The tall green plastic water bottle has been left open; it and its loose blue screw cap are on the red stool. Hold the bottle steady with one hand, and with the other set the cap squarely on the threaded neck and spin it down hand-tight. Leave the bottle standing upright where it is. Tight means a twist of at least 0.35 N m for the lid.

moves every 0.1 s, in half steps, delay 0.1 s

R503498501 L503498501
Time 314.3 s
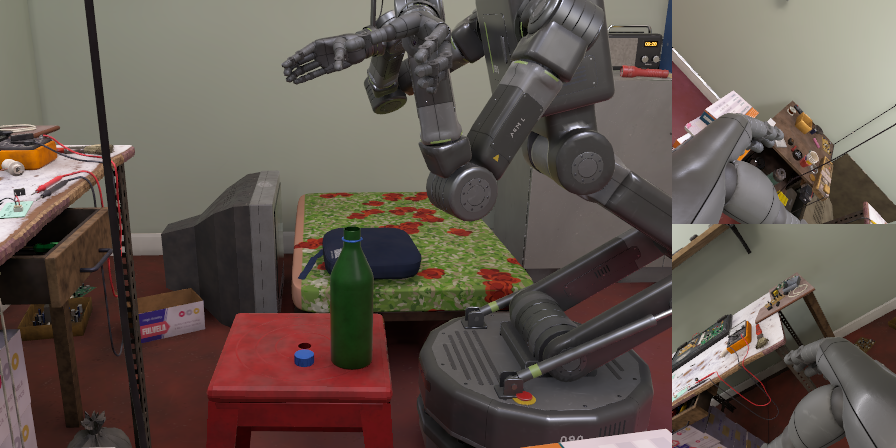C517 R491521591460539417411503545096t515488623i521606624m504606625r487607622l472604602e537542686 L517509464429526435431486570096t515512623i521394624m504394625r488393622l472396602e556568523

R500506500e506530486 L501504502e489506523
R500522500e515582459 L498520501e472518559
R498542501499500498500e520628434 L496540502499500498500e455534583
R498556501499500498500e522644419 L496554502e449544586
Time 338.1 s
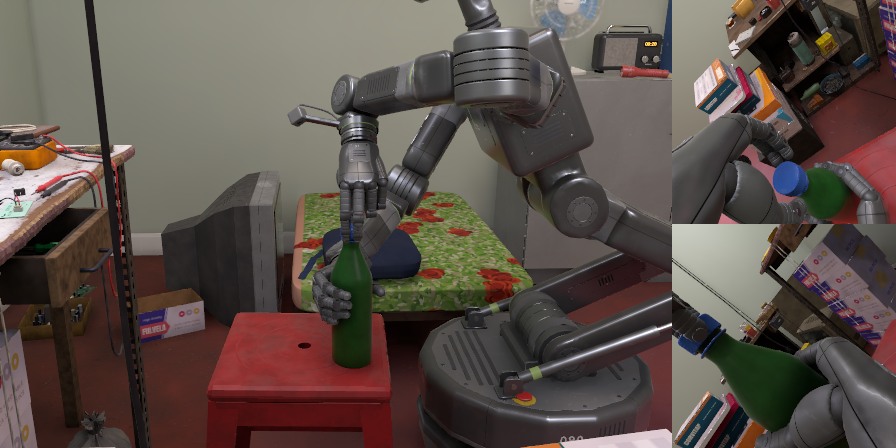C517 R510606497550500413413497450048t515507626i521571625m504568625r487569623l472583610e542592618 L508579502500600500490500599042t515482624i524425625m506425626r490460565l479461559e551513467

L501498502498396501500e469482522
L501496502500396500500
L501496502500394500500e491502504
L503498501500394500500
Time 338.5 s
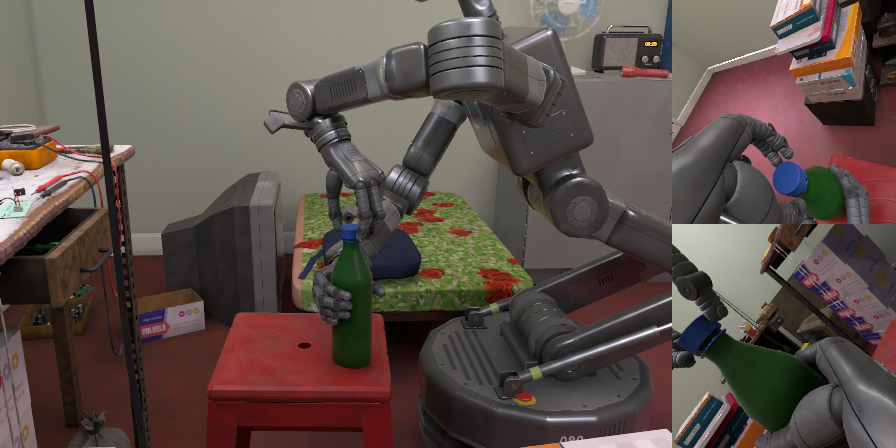C517 R510606497550500413413497450048t515507626i520571625m504568625r487569623l472583610e543591618 L508579502500600500425500567042t515482624i524425625m506425626r490460566l479461559e544511471

L501496502500394500500
L503498501500396500500
L503498501500396500500
L503498501500394500500
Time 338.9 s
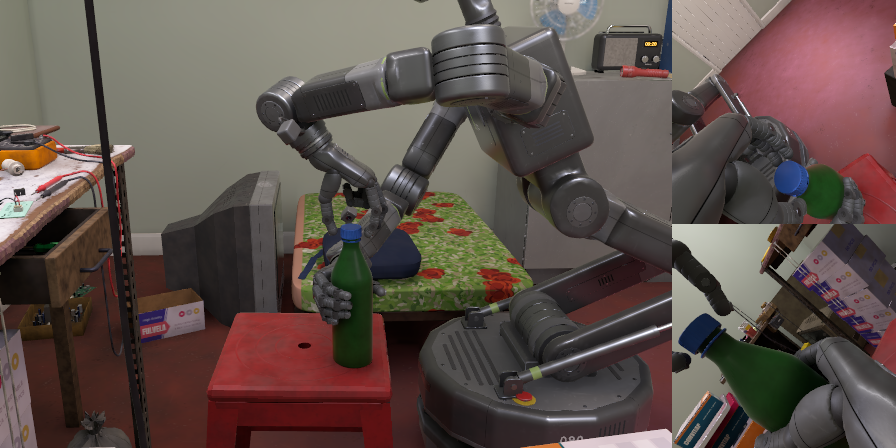C517 R510606497550500413413498450048t516507626i520571625m504568625r487569623l472583610e542592618 L508579502500600500400500499042t515482624i524425625m506425626r490460566l479461559e547513469

L503496501500394500500
Rt499522500m500494498r501495499 L503496501500396500500
L501498502500396500500
L501498502500400500500
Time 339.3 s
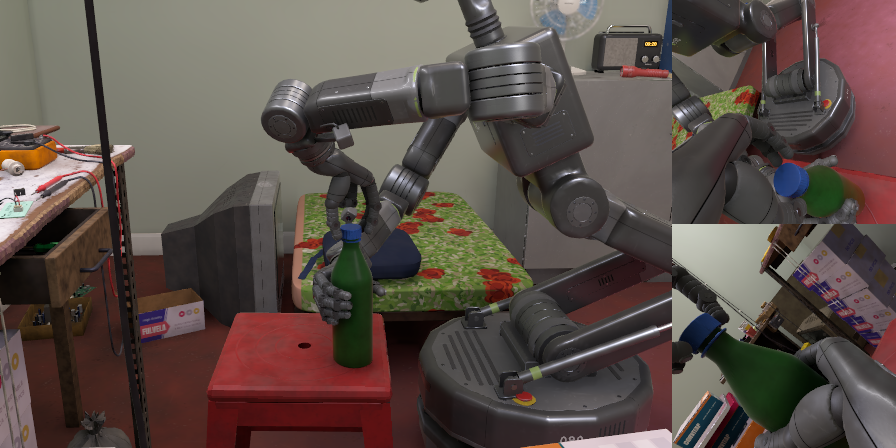C517 R510606497550500413413498450048t516507626i520571625m504568625r487569623l472583610e542592618 L508579502500600500427500432042t515482624i524425625m506425626r490460566l479461559e557518463

L503496501500434500500
L503496501
hold
hold
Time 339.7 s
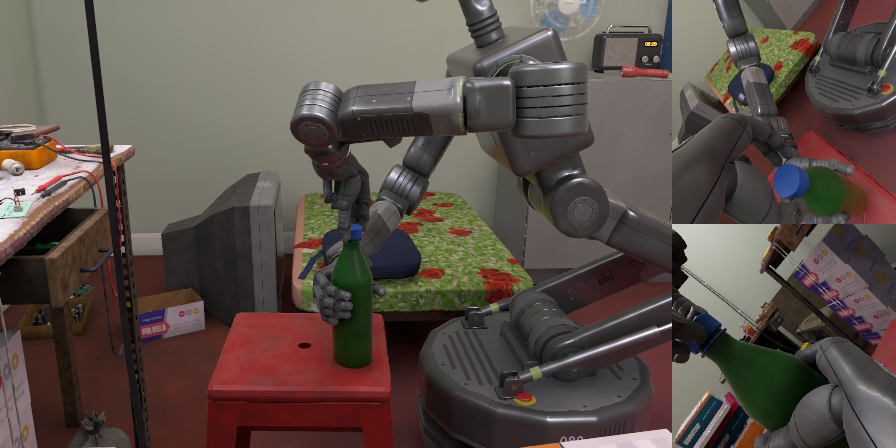C517 R510606497550500413413498450048t516507627i520571625m504568626r488569623l472583610e542592618 L508579502500600500466500406042t515482624i524425625m506425626r490460566l479461559e569522459

hold
L502498499t500495500i500505500m500505500
L500500500
L500500500i500505500m500505500
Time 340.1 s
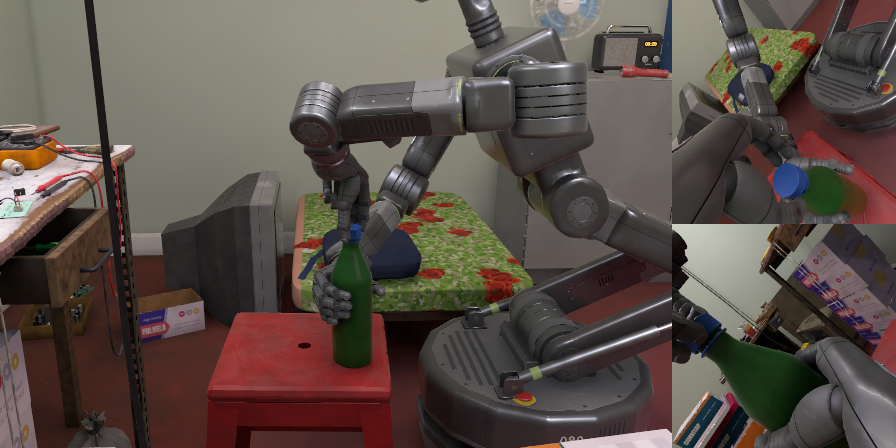C517 R510606497550500413413498450048t516507627i520571625m504568626r488569623l472583610e542592618 L508579502500600500466500406040t515481624i524426626m506426626r490460566l479461559e568522459

Lt500496500i500505500m500506500
Li500505500m500505500
Lt500496500i500505500m500506500
Lt500493499i500504499m500504498
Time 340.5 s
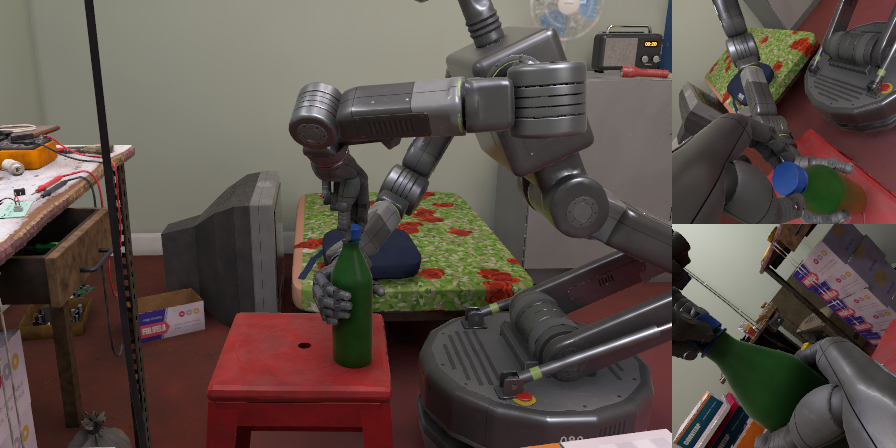C517 R510606497550500413413498450048t516507627i520571625m504568626r488569623l472583610e542592618 L507579501500600500466500406029t515477624i524432626m506432626r490460566l479461559e568522459

Rt498522500i500486497 Lt502476493i499511496m500511495r500499498l500499498
Lt504461484i497518493m499518491r500500497l500500497
L501500502500506500500t505457480i497521492m499520490l501500497e494490501
L501498502500540500500i497522492m499521490r500500497l501500497e463480512
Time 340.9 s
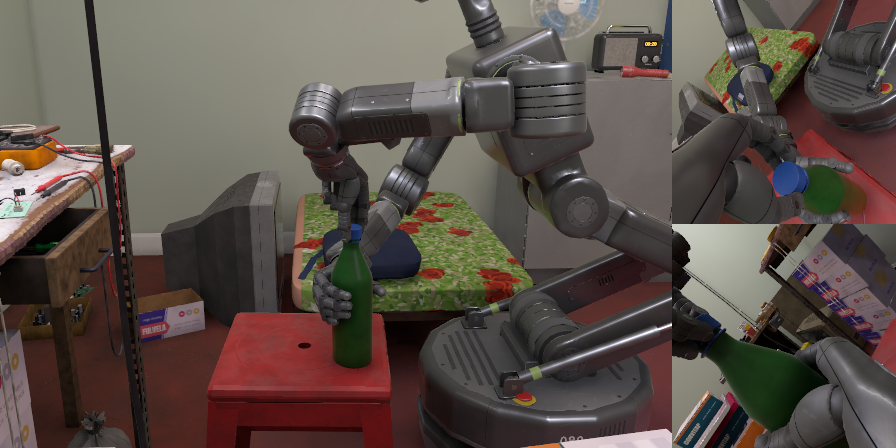C517 R510606497550500413413498450048t516506627i521571625m504569626r488569623l472583610e542592618 L507579501500600500466500406025t515475624i524434625m506434625r490460564l479461558e568522459

R501498502500500500500 L501498502498576501500i497523492r500500497
R501498502 L501498502498598501500t505462483i496521492m499520491l500500498
L501498502500602500500t505461482i496522492r500500497l500500498e427476532
L503498501500604500500t505462483l500499498
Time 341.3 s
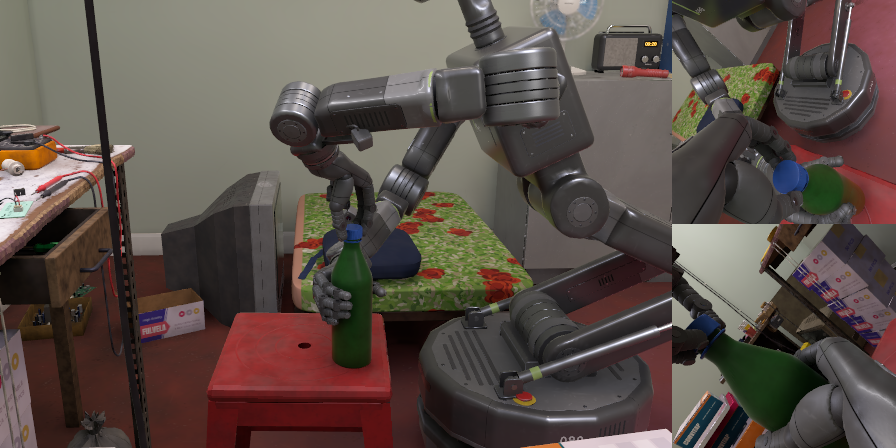C517 R510606497550500413413498450048t515506627i521571625m504569626r488569623l472583610e542592618 L507579501500600500429500429024t515473624i524433625m506434625r490460561l479461555e558518463

L503498501500602500500t504469488i498518494m500516494r500499497l500499498
L501498502500604500500t503471489m500515494l500499498e454486528
L501498502500602500500
L501498502500602500500t502468488m500516493r499499499l500499499
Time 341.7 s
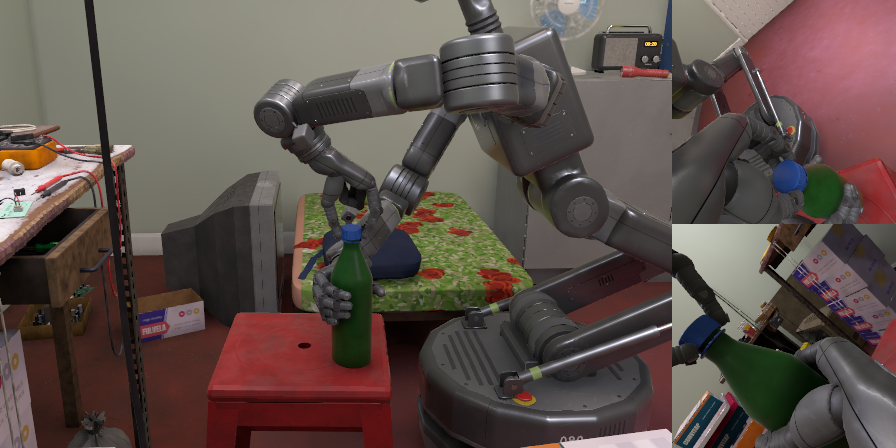C517 R510606497550500413413498450048t515507627i521571625m504569626r488569623l472583610e542592618 L508579501500600500400500493025t517474624i524433625m505435625r490459558l479460552e547515468

L501498502500602500500t499464485i497521493m500517493e484486513
L500498500498604501500t497461482i497523492m500517492
L500498500498596501500t493459481i497524491r500499499l500499500
L500496500500564500500t489460481i498525491
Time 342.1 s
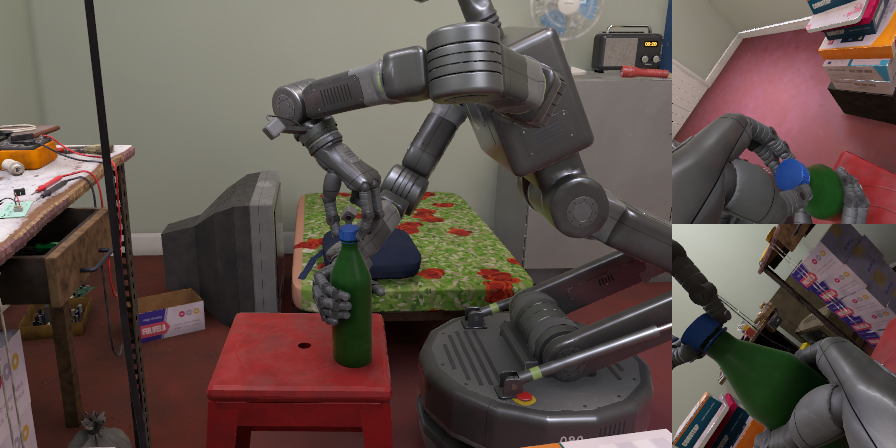C517 R510606497549500413413498451048t517508627i521572625m504569626r488569623l472583610e542592618 L508579501500600500420500560021t527472624i523433625m505440624r490459557l478459551e544512471

L501496502500528500500t485461481i499526490m501511494r500498499
Lt482462481m501510495
Lt481461481
hold
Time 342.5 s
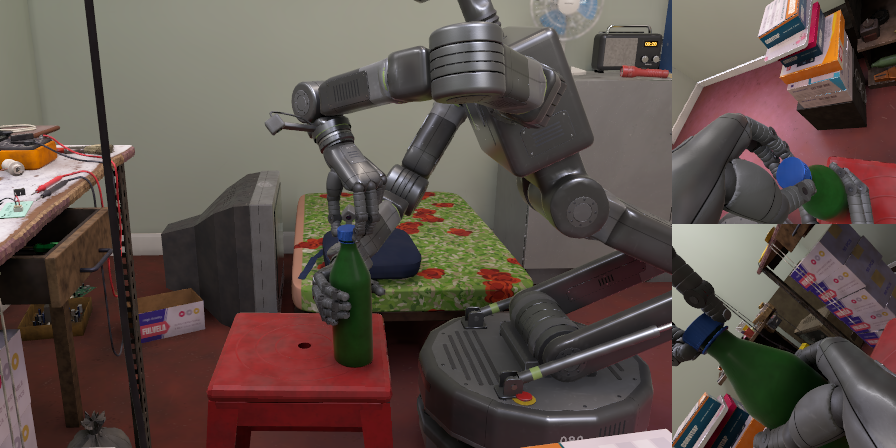C517 R510606497549500413413499451048t518508627i520572625m504569626r488569623l472583610e542592618 L508579501500600500440500580019t531471623i523432626m505441623r490457556l478458551e545512470

Rt495522499m501493498 L498496501501508502500
L498498501501522502500
L501496502500526500500
L501496502500516500500
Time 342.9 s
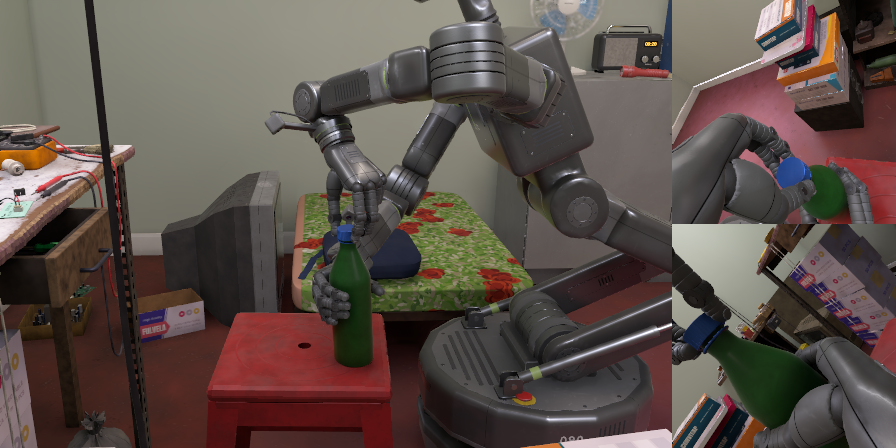C517 R510606497548500412412499452047t518509627i520573625m504569626r488569623l472583610e542592618 L508579501500600500444500583019t531471623i523432626m505441623r490457556l478458551e545512470

hold
hold
Rt497511500i500492499m500496499r500497499 Lt490478493i499513496m500505498
Rt499500500i500499500m500499500r500499500 Lt501500500i500501500m500501500
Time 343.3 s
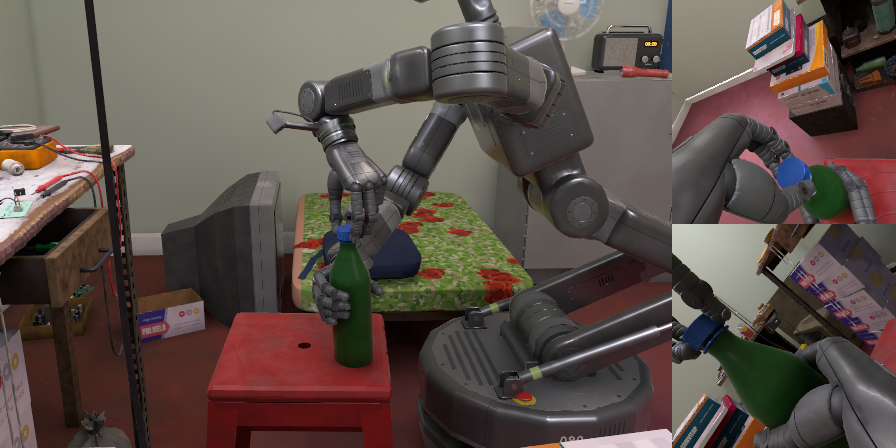C517 R510606497548500412412499452047t518509627i520573625m505569626r488569623l472583610e543592618 L508579501501600500449500586019t531471623i523432626m505441623r490457556l478458551e545512470

Rt500499500i500501500m500501500r500501500l500501500 Lt500501500i500499500m500499500
Rt499499501i500501500m500502500r500502500l500502500 Lt498502500i500499500m500498500
Rt499500501r500502500l500502500 Lt497502500i500498500m500497500
Rt498500500i500500499m500502499r500502500l500503500 Lt497502500i500498500m500496500
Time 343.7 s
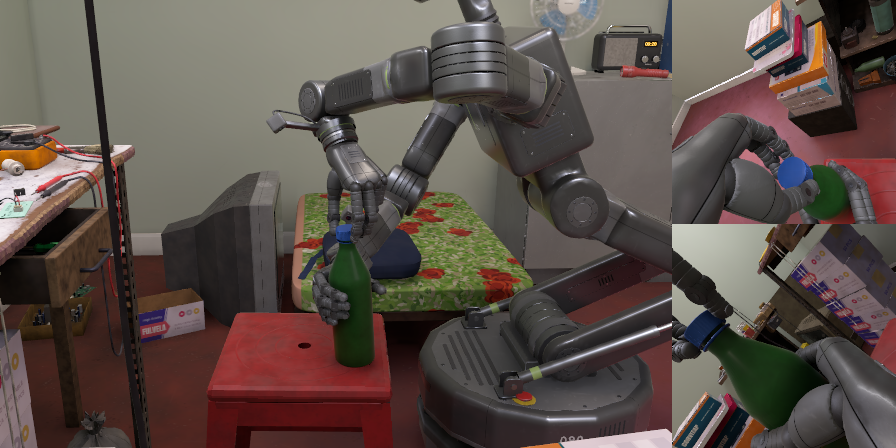C517 R510606497549500413413498451056t519504627i520577625m504572626r488572623l472584610e542592618 L508579501500600500450500587022t534473623i523430626m505441623r490457556l478458551e545512470

Rt497495499i500509500m500511499r501507499l501508499 Lt493509501i500492500m501487501r500502503l501502502
Rt496491497i500522499m500524497r501517498l500512497 Lt488513501i501486499m501481501r500501503l500501502
R501496502t497487496i501531496m500534497r501529497l500511496 Lt487513501m501482501r500502506l501502506
Rt497488496i501520497m500524499r500527498l500511495 Lt490508501i500495500r500500504l500500504
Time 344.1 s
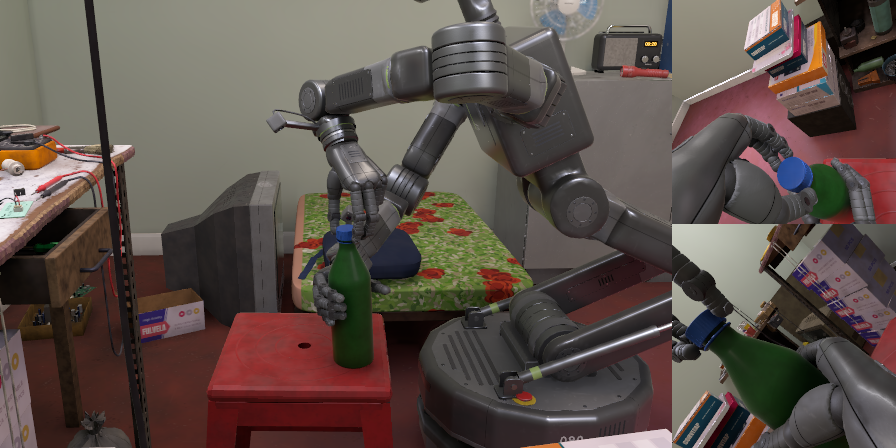C517 R510606497550500413413498450076t517496625i520589626m504585626r488581623l473593608e542592618 L507579501500600500450500587041t527481624i523422626m506428624r490458558l478459553e545512470

Rt499491497i500506499m500510500r499517499l500508496 Lt494503500i500501500r500501503l500501502
Rt499494498i500497502m500500501l499506497 Lr500500502l500500502
Rt499497499r499501501 Lt498500500r500500502
Rt499500500 Lt499500500r500500502
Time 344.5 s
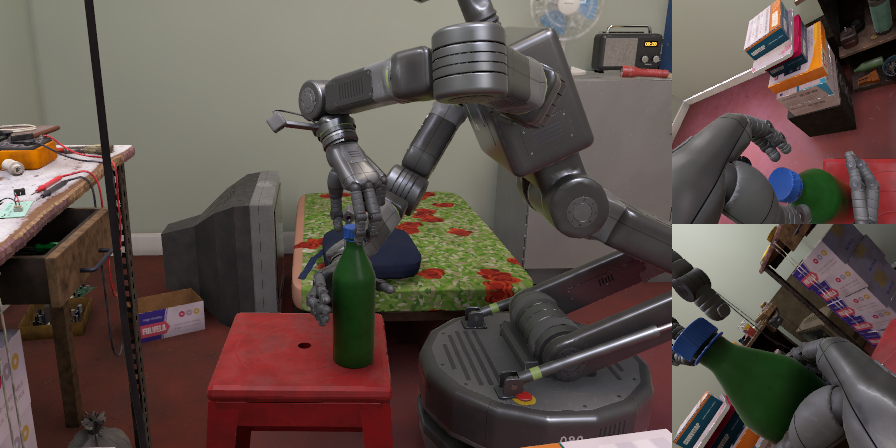C517 R510606497550500413413498450096t514483621i521608623m504607625r488608621l472603603e542592618 L507579501500600500450500587056t516489624i524417625m506418625r490459563l478460556e545512470

Rt500502500 Lr500500502l501500502
Rt500503501r500499500
Rt501503501 Lr500501501
Rt501503501 Lr500501501
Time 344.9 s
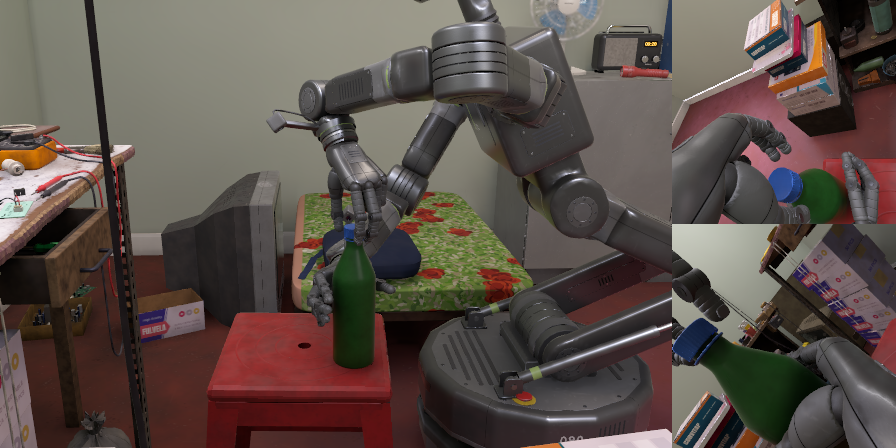C517 R510606497550500413413498450096t514484621i521604625m504606625r487607622l472604602e542592618 L507579501500600500450500587056t515489625i524418625m506418625r490459565l479460559e545512470

Rt501504501
Rt501503501
Rt501503501
hold
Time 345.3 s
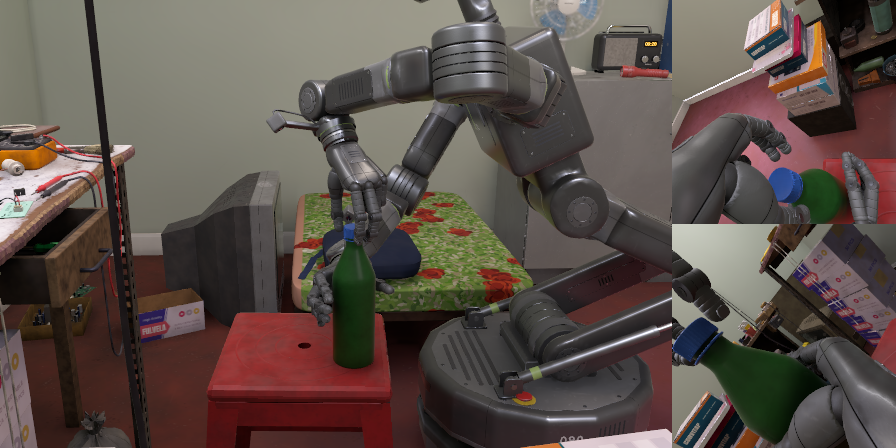C517 R510606497550500413413498450096t515487622i521604625m504606625r487607622l472604602e542592618 L507579501500600500450500587056t515489625i524418625m506418625r490460566l479460559e545512470

Rt501503501
hold
Rt501502501
Rt500502500
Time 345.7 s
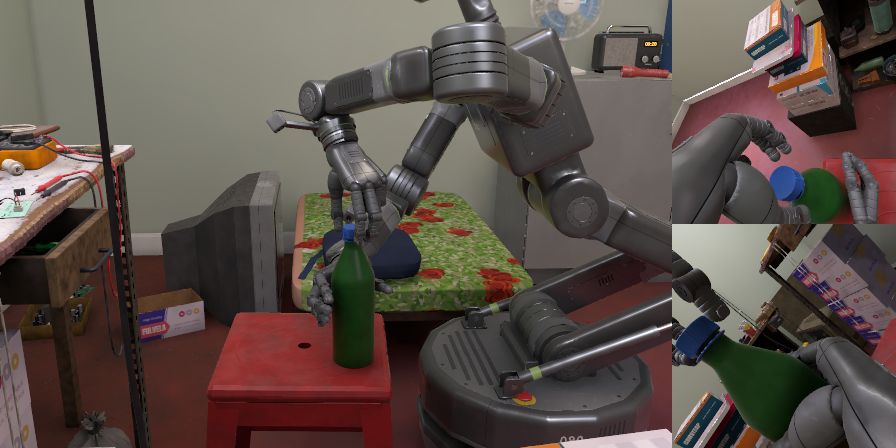C517 R510606497550500413413498450096t516490623i521604625m504606625r487607622l472604602e542592618 L507579501500600500450500587056t515489625i524418625m506418625r490460566l479460559e545512470

Rt500502500
hold
hold
hold
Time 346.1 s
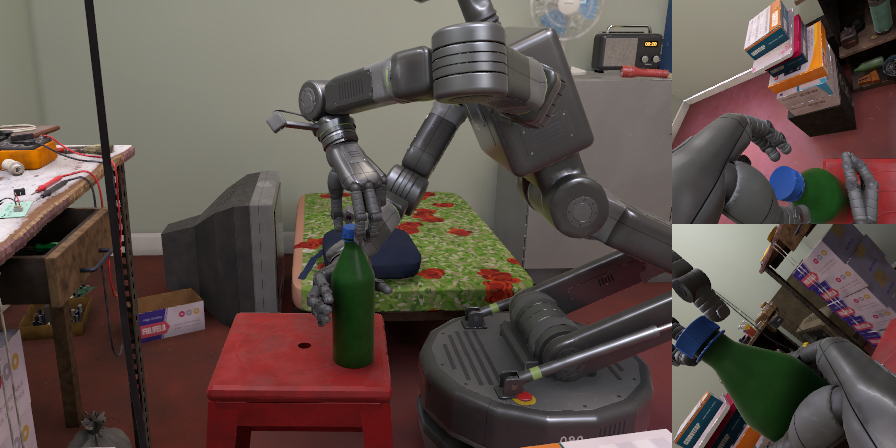C517 R510606497550500413413498450096t516492623i521604625m504606625r487607622l472604602e542592618 L507579501500600500450500587056t515489625i524418625m506418625r490460566l479460559e545512470

hold
hold
hold
hold
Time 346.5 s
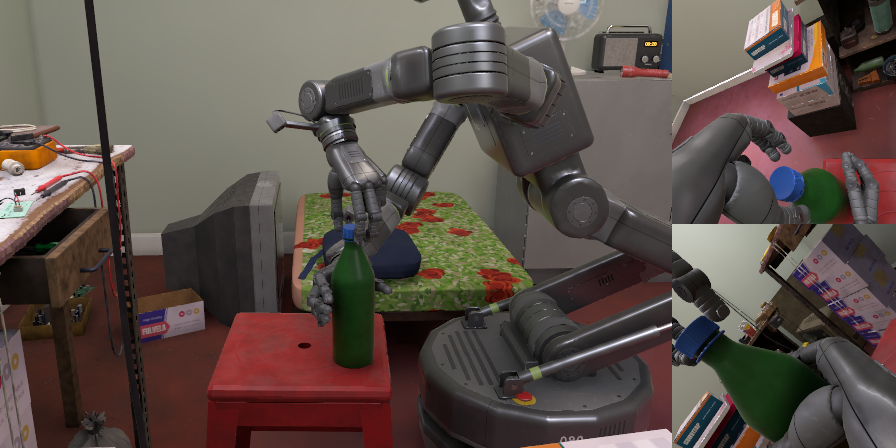C517 R510606497550500413413498450096t516492623i521604625m504606625r487607622l472604602e542592618 L507579501500600500450500587056t515489625i524418625m506418625r490460566l479460559e545512470

hold
hold
hold
hold
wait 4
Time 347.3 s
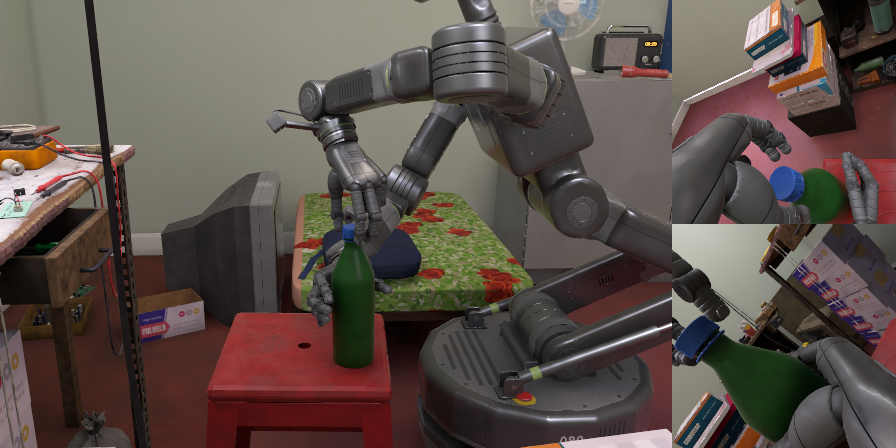C517 R510606497550500413413498450096t516492623i521604625m504606625r487607622l472604602e542592618 L507579501500600500450500587056t515489625i524418625m506418625r490460566l479460559e545512470

hold
hold
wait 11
Rt499506502i500498500m500497500r500498500l500498501 Lt500498500i500502500m500502501
Rt499505501i500495500m500494500r500495500l501497502 Lt500495500i500505500m500504501
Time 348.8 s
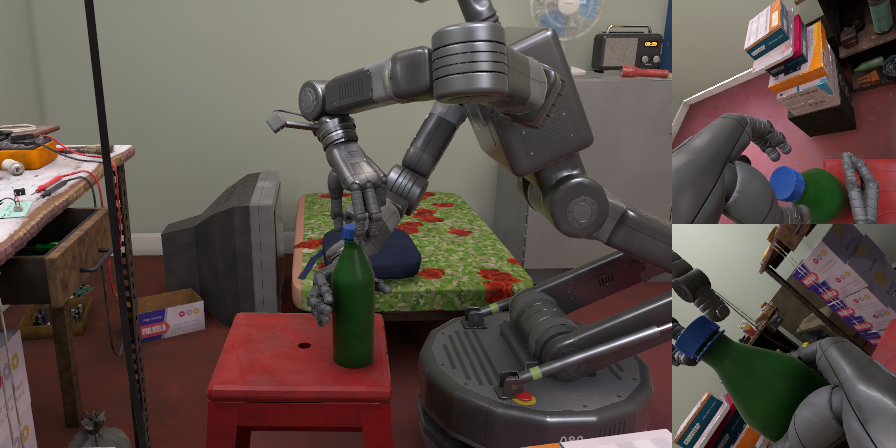C517 R510606497550500413413498450096t516492623i521604625m504606625r487607622l472604602e542592618 L507579501500600500450500587056t515489625i524418625m506418625r490460566l479460559e545512470

Rt499503501i500496500 Li500505500m500505500
Ri500500499m500494500r500496500 Li500502500m500502500
Rt500499500i500507498m500494500r500496500l500498501 Lt500487498i499506499m500506498r500500498l500500498
Rm500494500r500496500l500498501 Lt500499500i500501500m500501500r500500501l500501500
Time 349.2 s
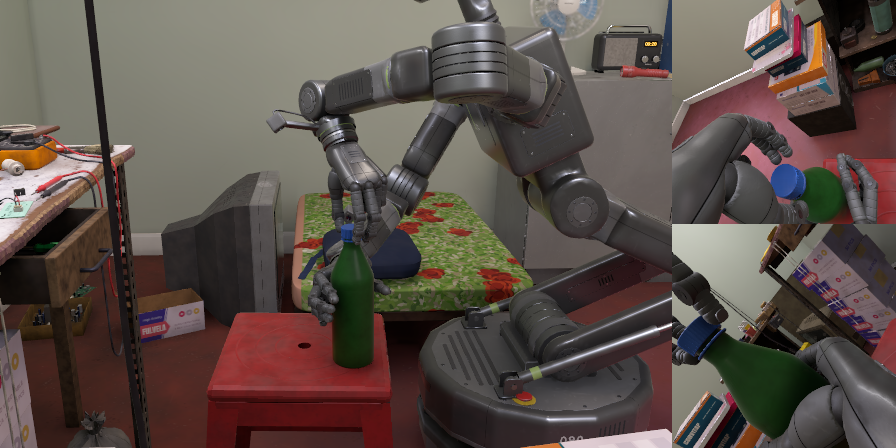C517 R510606497550500413413498450088t515495624i521596627m504600625r487601622l472601604e542592618 L507579501500600500450500587047t516484625i524422625m506422625r490460566l479460559e545512470

Rm500494500r500496500 Lr500500501
Rm500495500r500496500 Lr500500501
Rm500495500r500495500l500499501
Rm500495500r500495500
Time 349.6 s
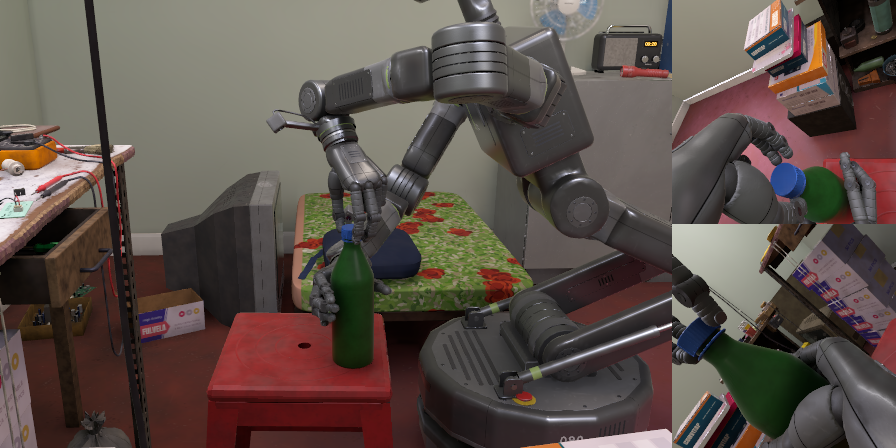C517 R510606497550500413413498450088t515494624i521601626m504592625r487596622l472600605e542592618 L507579501500600500450500587044t515482624i524424625m506423625r490460566l479461559e545512470

Rm500495500r500495500l500498501
Rm500495500r500495500l500496502
Rm500495500r500495500l500495502
Rm500495500r500495500
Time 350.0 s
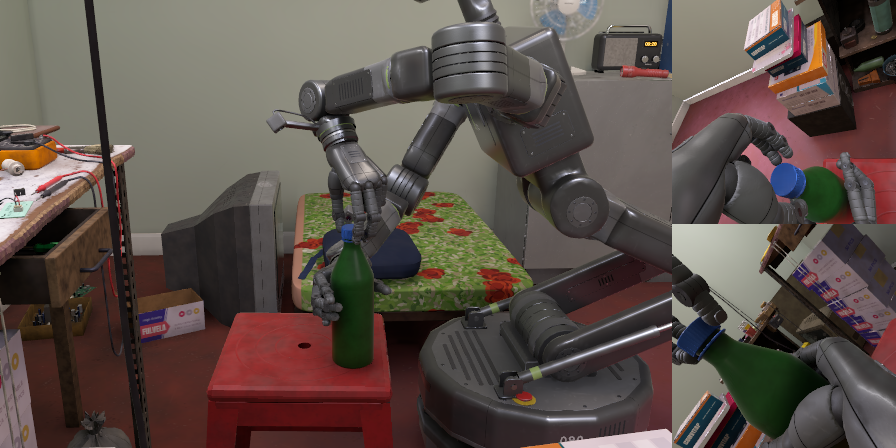C517 R510606497550500413413498450085t515494624i521602626m504586625r487590622l472596606e542592618 L507579501500600500450500587045t515483625i524424625m506423625r490460566l479461559e545512470

Rm499495500r500495500l500496501
Rm499495500r500495500l500494501
Rm500495500r500495500l500492501
Rm500495500r500495500l500492501
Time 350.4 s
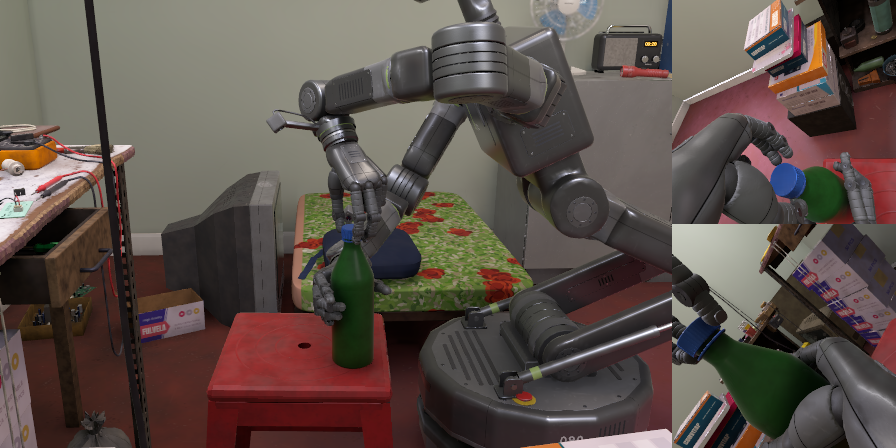C517 R510606497550500413413498450082t515494624i521602626m504580625r488584622l473590608e542592618 L507579501500600500450500587045t515483625i524423625m506423625r490460566l479461559e545512470

Rm500495500r500495500l500494500
Rm500495500r500495500l500495500
Rm500495500r500495500l500495500
Rm500495500r500495500l500495500
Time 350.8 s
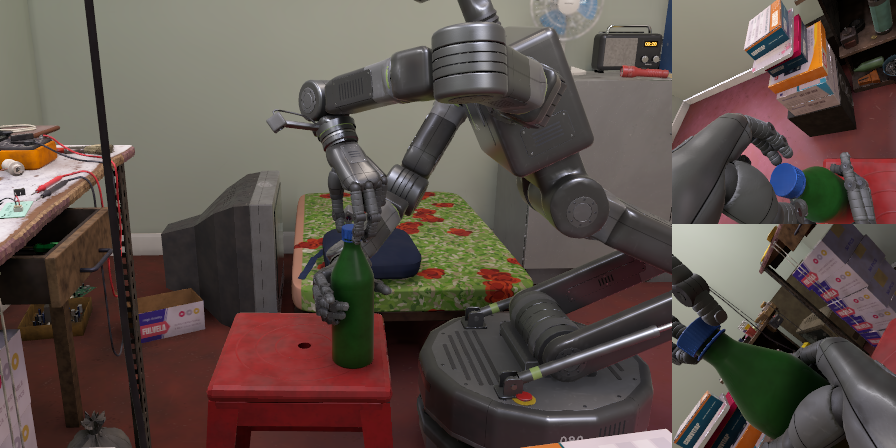C517 R510606497550500413413498450079t515494624i521602626m504574625r488578622l473581609e542592618 L507579501500600500450500587045t515483625i524423625m506423625r490460566l479461559e545512470

Rm500495500r500495500l500499500
Rm500495500r500495500
Rt500513502i500497501m500498499r500509500l500506500
Rt500527502i500489503m500496498r500511500
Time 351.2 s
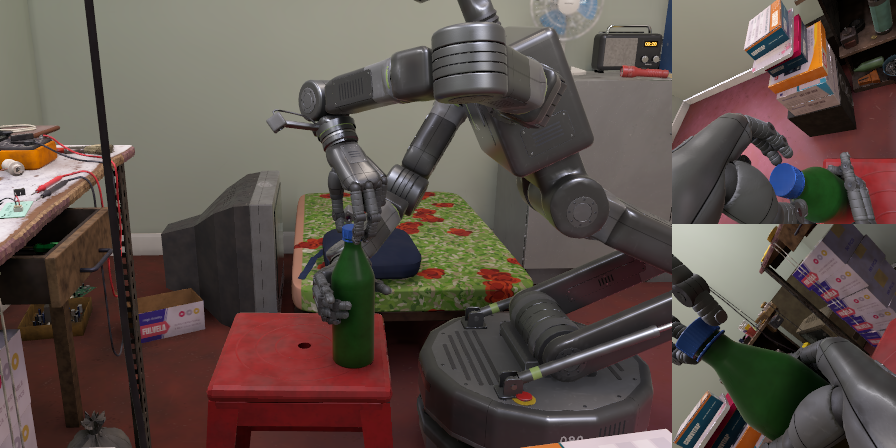C517 R510606497550500413413498450077t515494624i521602626m504570626r488572622l472578609e542592618 L507579501500600500450500587045t515483625i524424625m506423625r490460566l479461559e545512470

Rt501539499i500483503m501492496 L501498502500496500500
Rt500529499m501487495l500500501 L501498502500466500500
Rt500526497i500488501m501482494r500495499l500495501 L501498502500430500500e487504506
Ri500492501r500495499 L503498501500408500500
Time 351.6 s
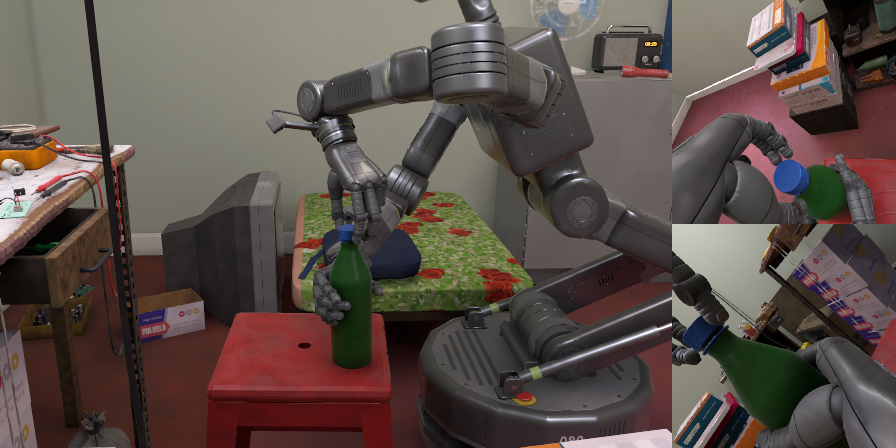C517 R510606497550500413413498450055t516512626i521591628m504572626r487582622l472585609e542592618 L507579501500600500443500582045t515483625i524423625m506423625r490460566l479461559e545512470

Rt499521497l501497500 L503498501500408500500e496502502
Rm500483494l501497500 L503496501500436500500
hold
hold
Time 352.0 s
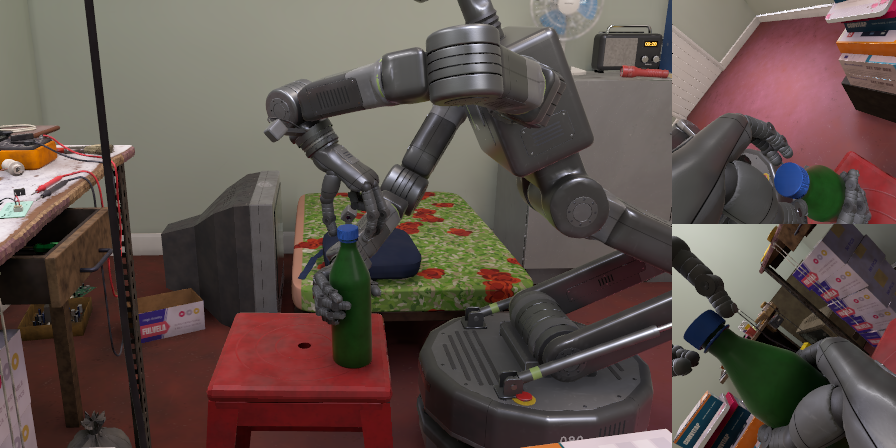C517 R510606497550500413413498450050t517515625i521589628m504571625r488578621l473581610e542592618 L507579501500600500407500538045t515483625i524423625m506423625r490460566l479461559e544513471

hold
L498498501t500494500i500505500m500505500
Rt497518498l500498500 L496498500
L496498500m500505500
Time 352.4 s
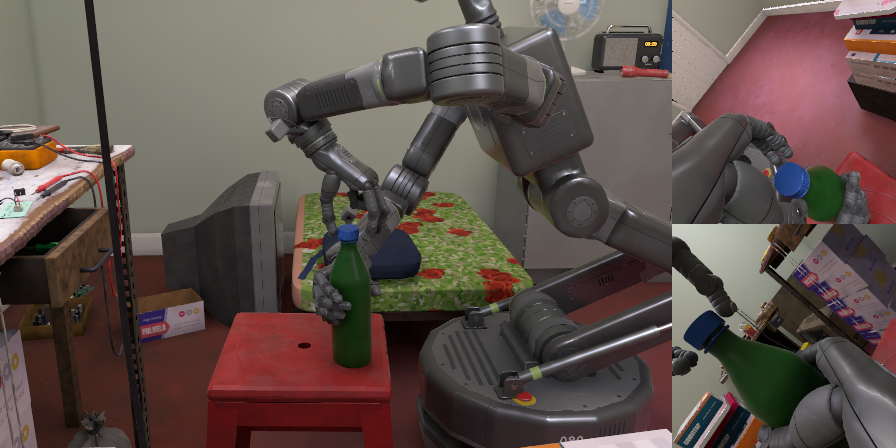C517 R510606497550500413413498450049t517515625i521589628m503570625r488578621l473580610e542592618 L507579501500600500407500536043t515482625i524424625m506424625r490460566l479461559e544513471

Lt499495500i500505500m500505500
Lt499496500m500505500
Lt500496500i500504500m500505500
Lt500500499i500499500m500505500
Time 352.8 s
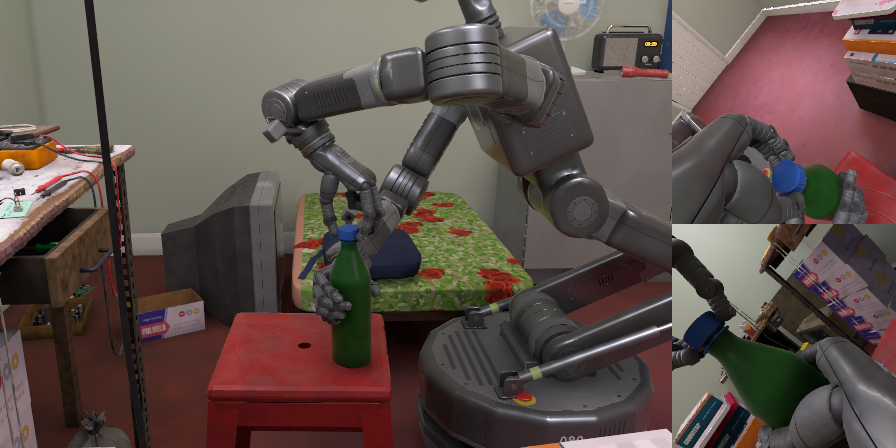C517 R510606497550500413413498450050t516515625i521588628m503570625r488578621l473580609e542592618 L507579501500600500407500536030t515476625i524431625m506431625r490460566l479461559e544513471

Lt501492498i500504499m500503499
Lt502474492i499512497m500510496r500500498l500499498
L501498502500504500500t503467488i498516495m499514493r500500497l501500497
L501498502500524500500r500500497l501499497
